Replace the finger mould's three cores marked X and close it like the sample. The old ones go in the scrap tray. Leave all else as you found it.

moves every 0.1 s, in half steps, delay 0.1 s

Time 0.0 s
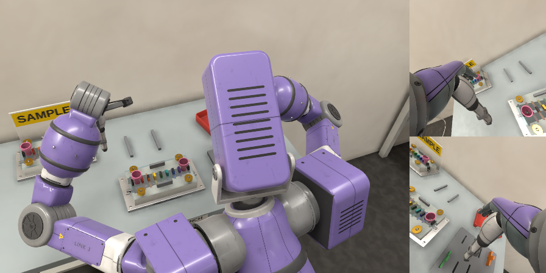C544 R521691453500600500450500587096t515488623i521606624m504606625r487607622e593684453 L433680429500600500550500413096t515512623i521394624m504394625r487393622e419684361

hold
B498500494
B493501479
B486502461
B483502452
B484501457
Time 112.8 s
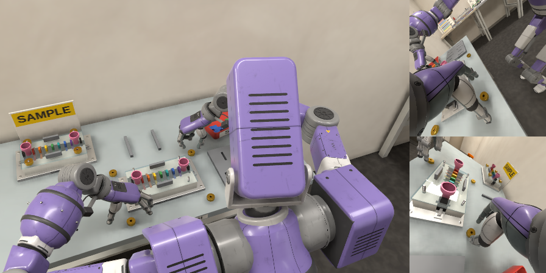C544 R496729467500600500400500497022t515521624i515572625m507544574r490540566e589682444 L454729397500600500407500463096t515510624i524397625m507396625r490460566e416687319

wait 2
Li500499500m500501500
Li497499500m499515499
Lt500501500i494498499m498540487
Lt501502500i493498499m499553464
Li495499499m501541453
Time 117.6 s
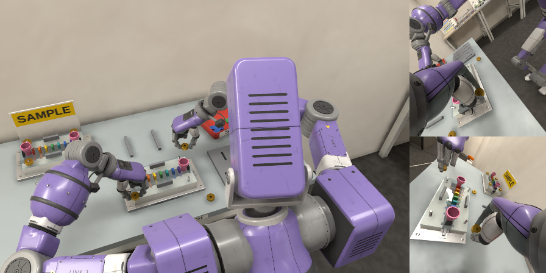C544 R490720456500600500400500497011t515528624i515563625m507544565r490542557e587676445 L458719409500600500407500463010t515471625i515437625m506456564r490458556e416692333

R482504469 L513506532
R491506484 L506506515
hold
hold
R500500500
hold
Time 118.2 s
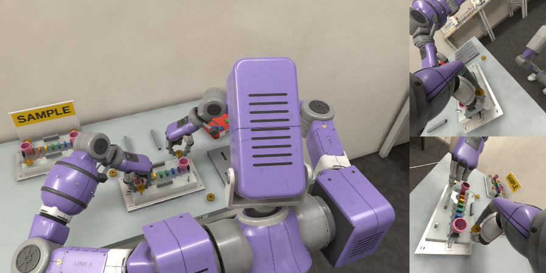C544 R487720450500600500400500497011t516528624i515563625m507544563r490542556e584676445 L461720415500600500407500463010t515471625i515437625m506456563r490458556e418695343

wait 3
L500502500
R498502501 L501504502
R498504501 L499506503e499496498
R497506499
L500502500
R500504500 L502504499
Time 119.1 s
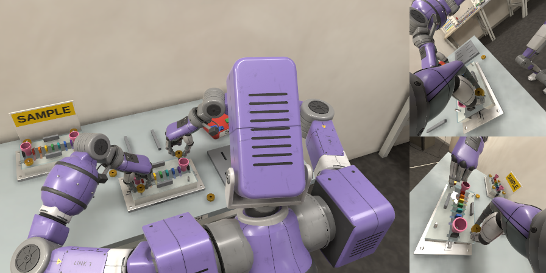C544 R486721451500600500400500497011t516528624i515563625m507544563r490542556e584676445 L461721415500600500407500463010t515471625i515437625m506456563r490458556e418695343

hold
R500504500 L500502500
L500502500
L500504500
R500504500 L500504500
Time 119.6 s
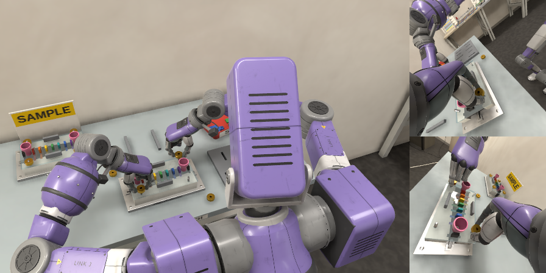C544 R486722450500600500400500497011t516528624i515563625m507544563r490542556e584677445 L461722415500600500407500463010t515471625i515437625m506456563r490458556e418695342

R500506500 L500506500
R500508500 L500508500
R500508500 L500510500
R500508500 L500508500
hold
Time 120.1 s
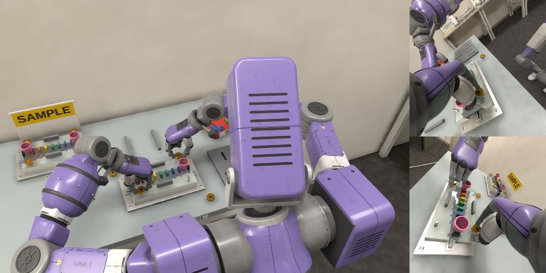C544 R486723450500600500400500497011t516528624i515563625m507544563r490542556e584677445 L461724415500600500407500463010t515471625i515437625m506456563r490458556e418696342

R500500500
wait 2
R500502500t500508498i501493498 Lt501491498i501508498
Rt501500500i500499500 L500502500t500499500i500501500
Rt500499500i500501500 Lt500501500i500499500
R500500500t500499500i500502500 Lt500501500i500498500
Rt500498500i500502500 L500500500t500502500i500498500
R501500497t500497500i500503500 L499500503t500502500i500497500
R505500488t500494500i500506500m500499504r500499504 L491498509t500507500i500493500m500500502r500501504
R512500480t500496500i500506500m500499507r500499505 L484500516t500505500m500501507r500501505
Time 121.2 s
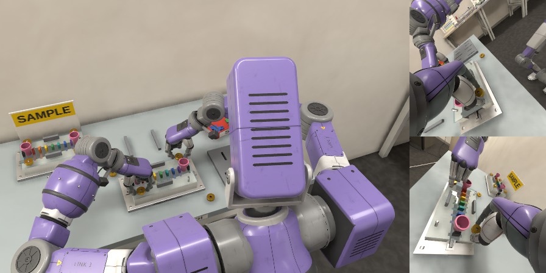C544 R486724450500600500400500497016t516525624i515566625m507544563r490542556e584678445 L461724415500600500407500463015t515475625i515434626m506456563r490458556e418696342

R517502486m499500508r500499506 L480500509m500502508r500501505
R521502500m499500506r500499506 L481500495m500501507r500501505
R519500517m500500504r500499505 L486500476t501500500m500500502r500501505
R519500530m500500502e513498499 L491500464m500499502
R533500539t499500500m500500501e524498498 L483502454i501505499m500499502
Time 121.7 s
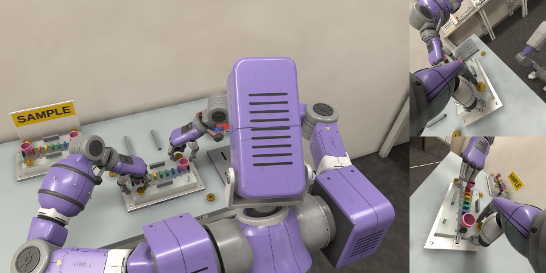C544 R490724448500600500400500497023t516521624i516575626m506543573r490540564e588678444 L457724416500600501407500463024t515479625i514424626m506457572r490460564e418696341

R548500537i499491499e541498495 L469502453i502511499
R547502519i500483499m500500501e543496494 L464500468i502518499
R533502498i503480499e528498496 L466500489500498500500i501521498
R508500493i501493499 L488500502i500507499
R490500494i500501500 L507500512i499498500
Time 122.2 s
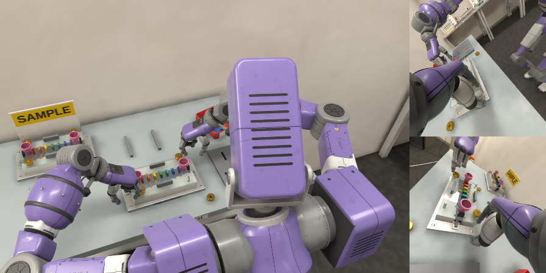C544 R499724454500600500400500497021t515521624i515570625m506543574r490540566e596678444 L451724407500600501407500463021t515479625i516431625m506456574r490460566e416692331

R480500481i499504500 L512500525i499495501
R478500469 L510500538
R467500461i500505501 L517500546i499495501
R454502466i499510502 L530502545i498488502
R454504484i499516503 L536504532i497481503
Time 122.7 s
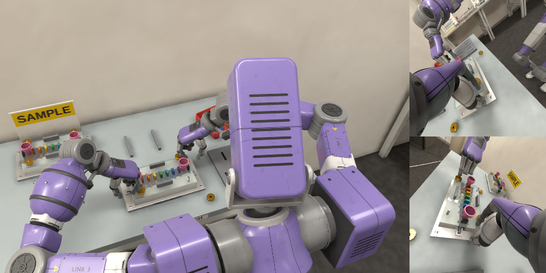C544 R495724449500600500400500497016t515521624i516560623m506543574r490540566e592677444 L452724414500600500407500463015t515479625i517442623m506456574r490460566e417695339

R467504502i498519503 L536506514i496475504
R492502507i499507501 L523506496i497472504
R513500507i500498500 L499502487i499490501
R520500519i500495500 L488500475i501504500
R519502530 L489502465i501509500
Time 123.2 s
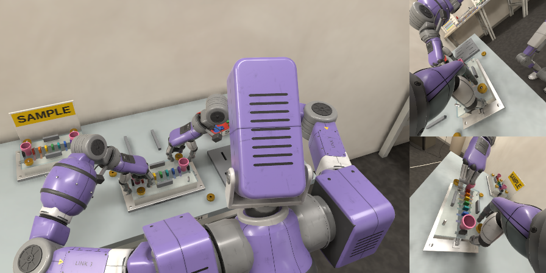C544 R489724448500600500400500497024t515521624i515577626m506543574r490540566e587678445 L457724417500600500407500463027t516479625i514418626m506456574r490460566e418697343

R532500537i500495499e524496498 L483500457e489478451
R547502535i500490499 L471500457i502511499e489472449
R547502519i501483498 L462500469i502518499
R533502498i503480498 L466500489i501522498
R508500493i501493499 L488502502i500510499
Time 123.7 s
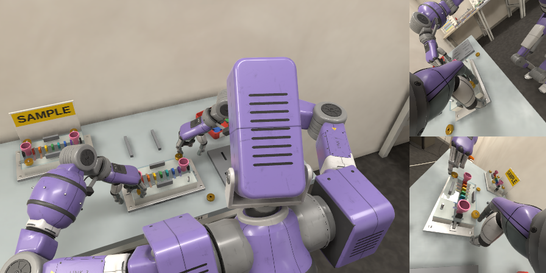C544 R498724455500600500400500497023t515521624i515574625m506543574r490540566e594678444 L452724408500600501407500463024t515479625i515424626m506456574r490460566e416692331

R489500492i500501501 L507502512i500499500
R480500481i499504501 L512500525i499495501
R478500469 L510500538
R467500461i500506501 L518500545i499495501
R454502466i499511502 L530502545i498488502
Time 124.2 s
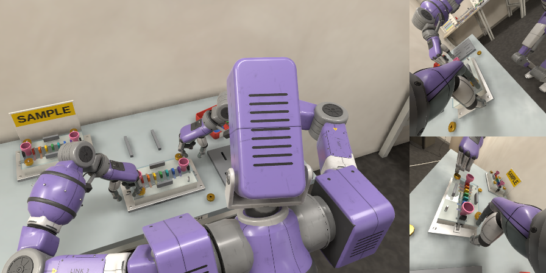C544 R497724451500600500400500497017t515521624i515563624m506543574r490540566e594678444 L452724411500600500407500463017t515479625i517438624m506456574r490460566e417694336

R453504483i499517503 L536504532i497481503
R465504503i498519503 L536506514i496474504
R492502507i499505500 L523506496i496471504
R513498507i500497500 L499504487i499486501
R520500519 L488502475i501503500
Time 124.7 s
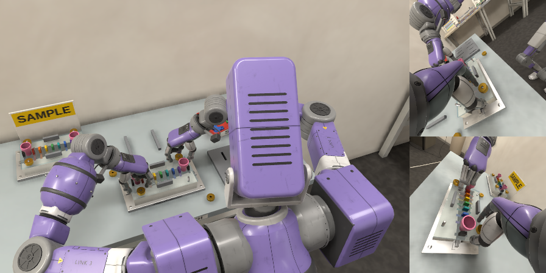C544 R488725447500600500400500497025t515521624i515578626m506543574r490540566e586678445 L458724418500600500407500463025t516479625i514421625m506456574r490460566e419697343

R520500532i500496500 L489502465i502509500
R532502537e524496498 L483498457i501509500
R547502535i499491499 L471500457i502511500
R547502517i501483498 L463500470i502517499
R534502499i503481498 L466500489i500520498
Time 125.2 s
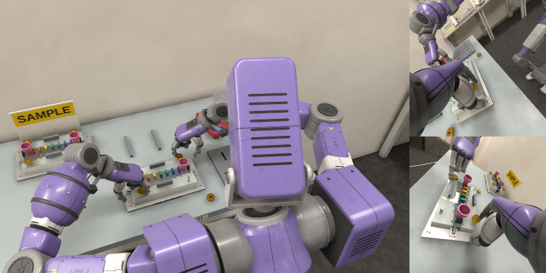C544 R495724454499600500400499497029t515521624i512585626m506543574r490540566e592678444 L454725409501600500407501463029t515479625i515414626m506456574r490460566e417694333

R508500493i501493499 L488502502i500508499
R489500492i500501501 L507500512i499499500
R479500480i500504501 L512500525i499496501
R478500469 L509500536
R467500461i500505501 L517500546i499495501
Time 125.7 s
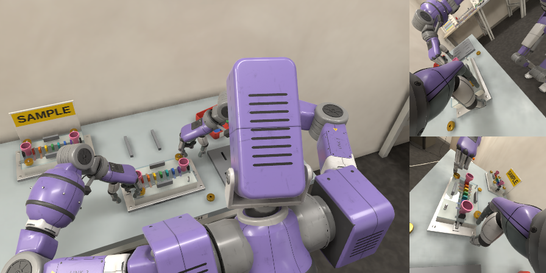C544 R497724453500600500400500497019t515521624i515567625m506543574r490540566e594678444 L452724410500600500407500463020t515479625i516433625m506456574r490460566e417694334

R454502466i499511502 L531502547i498488502
R454504484i498517503 L537504534i497481503
R467504502i498519503 L537506516i497474504
R494502506i499506500e489494501 L523506496i497471504
R513498507i500498500 L497502486i499489500e495490482
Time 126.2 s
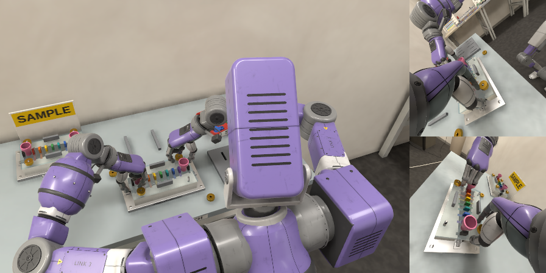C544 R488725447500600500400500497024t515521624i515576626m506543574r490540566e586678445 L457724418501600500407501463021t516479625i515430625m506456574r490460566e419697344

R518500520i500495500 L487500473i500504500
R519502530 L489500465i501509500
R532502537i500495499 L484500459i501508500
R547502535i500491499 L470500455i502511499
R547502519i501483498 L462500469i502517499
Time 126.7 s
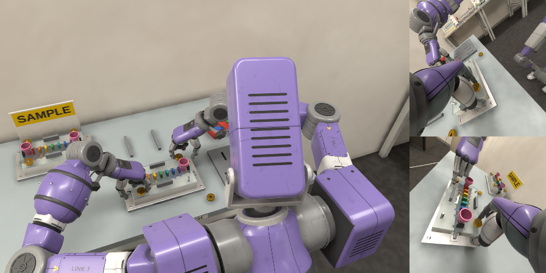C544 R492724452499600500400499496029t515521624i514585626m506543574r490540566e590678444 L456725411501600501407501463029t515479625i513414626m506456574r490460566e417694336

R534502499i503480498 L465500487i501521498
R508500493i501493499 L489502504i500509499
R489502492i500502501 L507502512i500499500
R482500480 L512500525i499495501
R480500468i500503501 L509500536
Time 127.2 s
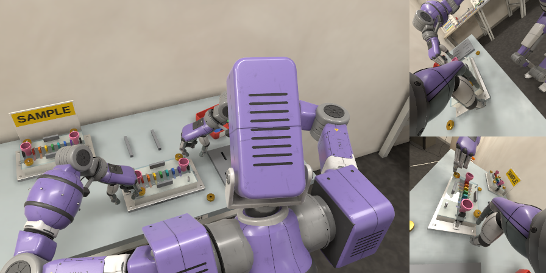C544 R498725454500600500400500497020t515521624i515569625m506543574r490540566e595678444 L451725408501600500407501463020t515479625i516432625m506456574r490460566e417693332

R467500461i500505501 L517500546
R454502466i499511502e462492505 L531502547i498488502
R454504484i498517503 L537504534i497481503
R465504503i498518502 L536506514i496474505
R484500504i499504500 L530506499i496472504
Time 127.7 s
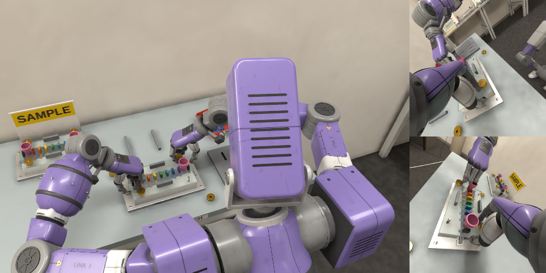C544 R489725447500600500400500497022t515521624i515572626m506543574r490540566e588677444 L455724418500600501407500462014t516479625i517444621m506456574r490460566e418696343

Li499491501
Ri500497500 Li501505500
Ri500496500 Li502509500
hold
hold
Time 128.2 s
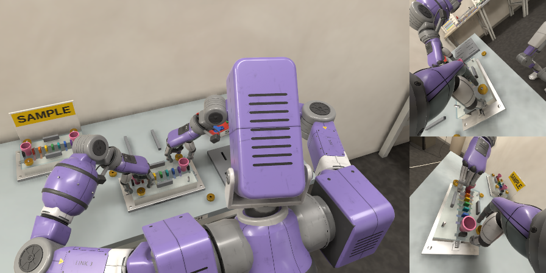C544 R488725447500600500400500497023t515521624i515575626m506543574r490540566e586677445 L459725418500600500407500463024t515479625i515424626m506456574r490460566e419697344

hold
R508500502 L491500496
R518500508 L484498488
R521500520 L486498476
R521500529 L491500464
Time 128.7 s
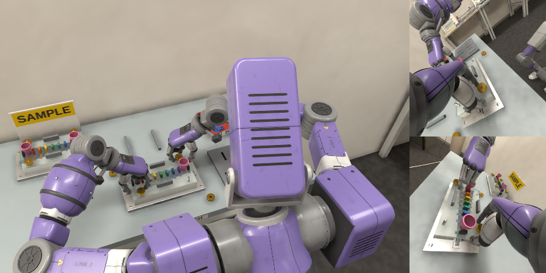C544 R489725448500600500400500497023t515521624i515573626m506543574r490540566e587678445 L457725417500600500407500463023t515479625i515427626m506456574r490460566e418697342

R532502537i500496499 L482502452i501505499
R546502534i500490498 L469502453i502512499
R547502519i501483498 L464500468i502519499
R533502498i503482498 L466500489i500521498
R508500493i501494500 L489502504i500506499
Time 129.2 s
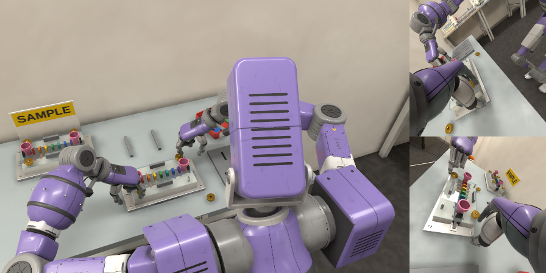C544 R498725455500600500400500497023t515521624i514574625m506543574r490540566e594679444 L452725407500600501407501463023t515479625i516426626m506456574r490460566e417693331

R489500492i500502501 L507502512i499498500e501500513
R480500481 L512500525i499495501
R478500469i500503501 L509498536
R467500461e471490505 L518500545
R453502465i500510502 L532502544i498490502
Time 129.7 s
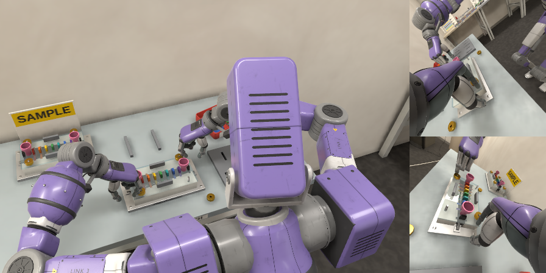C544 R497724451500600500400500498018t515521624i515564624m506543574r490540566e594678444 L452724411500600500407500463018t515479625i517436624m506456574r490460566e417694336

R453504483i499516502 L536504532i497483503
R467504502i498520503 L535506513i497476504
R498502508i499506500 L519506494i497473504
R519500510i499501500 L494502481i499488501
R523500521i499497500 L486500471i501503500
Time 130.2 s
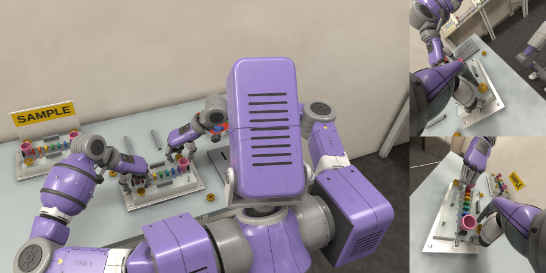C544 R489725448500600500400500497024t515521624i515577626m506543574r490540566e587678445 L458725417500600500407500463025t516479625i514422626m506456574r490460566e419697343

R520500532i500496500 L491500464i501508499
R530502536i500492499 L485502460i501510499
R543502531i500486499 L471500461498500501500i502516499
R542502513i501481499 L465500474i502521499
R528502493i503481498 L468500493i501523498
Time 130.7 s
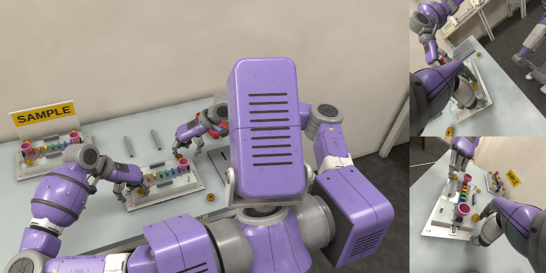C544 R495725455499600500400499497028t515521624i513584626m506543574r490540566e592679444 L454725409501600500407501463030t515479625i515413626m506456574r490460566e417694333

R501500486i501495499 L492502514i500508499
R482500480i500503500e488492502 L509500529i500498501
R479500463i500505501e488492502 L505500541i499494501
R487500452i499507501e494492501 L496500546i499494501
R474502462i499511502 L511502540i498489501
